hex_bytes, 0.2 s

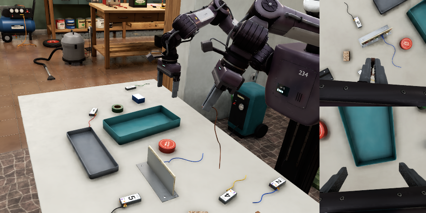R 63 458 1088, 0 100 0, -49 0 87, 110. L 155 329 686, -37 93 1, 5 0 100, 7. Base. Camera 616, 3 45 89, 100 -7 0

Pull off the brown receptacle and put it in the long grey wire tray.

7FF7F77FD8008008000006CF73E71075B7E39D1FFF800800800
